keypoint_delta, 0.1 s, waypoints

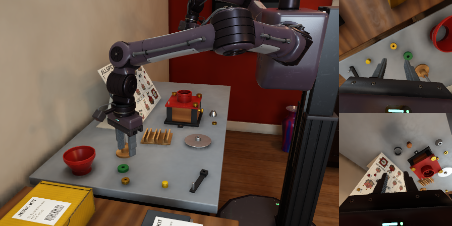R 72 255 1435, -27 95 -15, 65 7 -75, 40. L -135 436 733, -2 100 3, -72 -3 69, 44. Base. Camera 553, 0 40 92, 100 1 0

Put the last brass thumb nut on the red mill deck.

R500496504501500502501500502 L492519490497501490507499502 B500500500
